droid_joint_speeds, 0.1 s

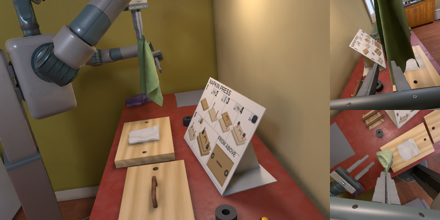R joints 131 16 -101 97 -51 87 -35, 503 -7 461, 0 0 -100, -93 -36 0, 2. L joints 73 38 -74 89 141 -67 -85, 578 21 270, -34 -87 -36, -89 42 -17, 34. Torso joints 749. Base. Camera -74 -1126 565, 47 80 -36, 83 -54 -14

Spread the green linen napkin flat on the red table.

[0.00, 0.00, 0.00, 0.00, 0.00, 0.00, 0.00, 1.00, -0.01, 0.00, 0.02, -0.01, 0.01, -0.01, -0.02, 0.76, 0.000, 0.000, 0.000, 0.00]
